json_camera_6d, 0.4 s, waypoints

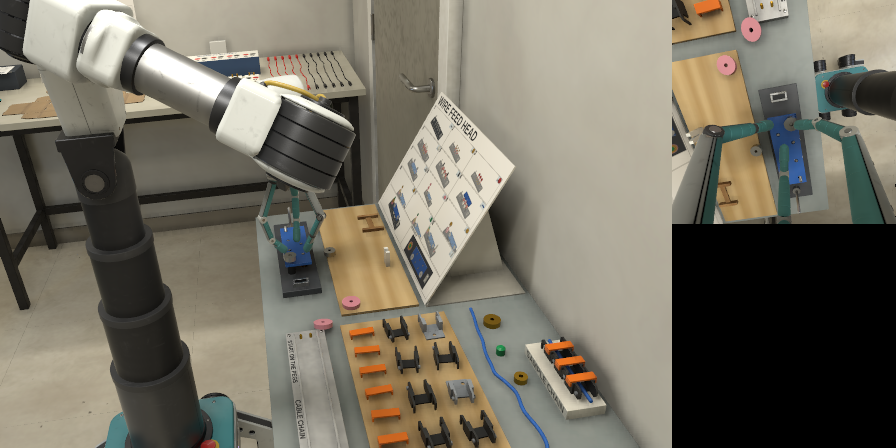R -79 38 1251, 5 87 49, -85 -22 48, 37, tips 0 -25 199, 21 12 199, -23 13 200. Camera 715, -5 -87 -49
{"arm": {"position": [-0.079, 0.038, 1.251], "rotation": [-0.522, 0.439, -0.732, -0.851, -0.216, 0.478], "gripper": 0.037, "thumb": [0.000, -0.025, 0.199], "index": [0.021, 0.012, 0.199], "middle": [-0.023, 0.013, 0.200]}}

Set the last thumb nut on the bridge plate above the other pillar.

{"arm": {"position": [-0.023, 0.016, 1.306], "rotation": [-0.214, 0.491, -0.845, -0.975, -0.054, 0.215], "gripper": 0.037, "thumb": [0.000, -0.024, 0.199], "index": [0.021, 0.012, 0.199], "middle": [-0.021, 0.012, 0.199]}}
